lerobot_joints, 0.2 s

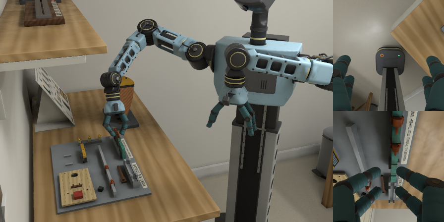R joints 42 113 -70 110 -61 46 30, 349 -485 114, 27 24 -93, -70 71 -2, 23, tips 18 -19 131, 19 20 131, -19 18 131, -19 -19 131. L joints 104 18 -84 83 -78 101 -23, 473 29 311, 0 0 -100, 0 -100 0, 112, tips 19 66 131, 19 -66 131, -19 -66 131, -19 66 131. Torso joints 760. Base. Camera 1477 289 822, -82 -40 -41, -43 90 -1
{"right_j1.pos": 41.6, "right_j2.pos": 113.0, "right_j3.pos": -70.0, "right_j4.pos": 109.7, "right_j5.pos": -60.7, "right_j6.pos": 46.4, "right_j7.pos": 30.2, "right_grip.pos": 20, "right_thumb_x.pos": 18.3, "right_thumb_y.pos": -19.2, "right_thumb_z.pos": 130.5, "right_index_x.pos": 18.6, "right_index_y.pos": 19.6, "right_index_z.pos": 130.6, "right_middle_x.pos": -18.6, "right_middle_y.pos": 18.4, "right_middle_z.pos": 130.7, "right_ring_x.pos": -18.6, "right_ring_y.pos": -18.9, "right_ring_z.pos": 130.8, "left_j1.pos": 104.2, "left_j2.pos": 17.8, "left_j3.pos": -84.5, "left_j4.pos": 83.0, "left_j5.pos": -77.6, "left_j6.pos": 101.3, "left_j7.pos": -22.9, "left_grip.pos": 100, "left_thumb_x.pos": 18.6, "left_thumb_y.pos": 66.1, "left_thumb_z.pos": 131.0, "left_index_x.pos": 18.6, "left_index_y.pos": -66.1, "left_index_z.pos": 131.0, "left_middle_x.pos": -18.6, "left_middle_y.pos": -66.1, "left_middle_z.pos": 131.0, "left_ring_x.pos": -18.6, "left_ring_y.pos": 66.1, "left_ring_z.pos": 131.0, "t1.pos": 760.1, "forward.pos": 0.0, "left.pos": 0.0, "turn_left.pos": 0.0}

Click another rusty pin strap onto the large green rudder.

{"right_j1.pos": 38.9, "right_j2.pos": 101.0, "right_j3.pos": -60.0, "right_j4.pos": 103.4, "right_j5.pos": -69.6, "right_j6.pos": 52.3, "right_j7.pos": 41.4, "right_grip.pos": 20, "right_thumb_x.pos": 18.2, "right_thumb_y.pos": -19.0, "right_thumb_z.pos": 130.5, "right_index_x.pos": 18.6, "right_index_y.pos": 19.3, "right_index_z.pos": 130.5, "right_middle_x.pos": -18.6, "right_middle_y.pos": 19.0, "right_middle_z.pos": 130.6, "right_ring_x.pos": -18.6, "right_ring_y.pos": -19.1, "right_ring_z.pos": 130.7, "left_j1.pos": 104.2, "left_j2.pos": 17.7, "left_j3.pos": -84.5, "left_j4.pos": 82.9, "left_j5.pos": -77.6, "left_j6.pos": 101.2, "left_j7.pos": -22.9, "left_grip.pos": 100, "left_thumb_x.pos": 18.6, "left_thumb_y.pos": 66.1, "left_thumb_z.pos": 131.0, "left_index_x.pos": 18.6, "left_index_y.pos": -66.1, "left_index_z.pos": 131.0, "left_middle_x.pos": -18.6, "left_middle_y.pos": -66.1, "left_middle_z.pos": 131.0, "left_ring_x.pos": -18.6, "left_ring_y.pos": 66.1, "left_ring_z.pos": 131.0, "t1.pos": 760.1, "forward.pos": 0.0, "left.pos": 0.0, "turn_left.pos": 0.0}
